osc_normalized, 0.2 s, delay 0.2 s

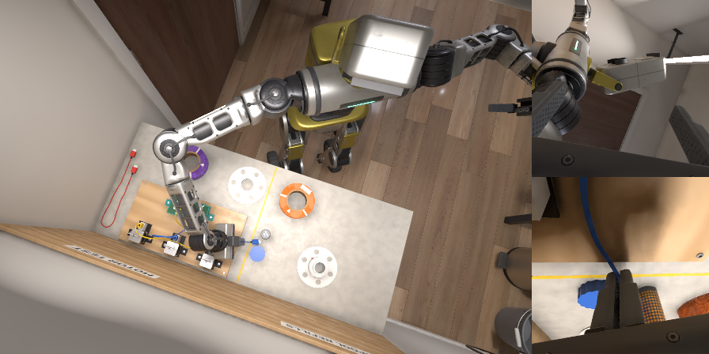R 387 -408 33, 11 46 -88, -97 22 0, 2. L 213 363 413, -11 -97 23, 32 19 93, 110. Base. Camera 423 -321 1187, -20 4 -98, 21 98 -1

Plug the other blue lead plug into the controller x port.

[-0.169, 0.081, 0.003, 0.001, -0.001, 0.013, 1.00, 0.000, 0.000, 0.000, 0.000, 0.000, 0.000, -1.00, 0.000, 0.000, 0.000]
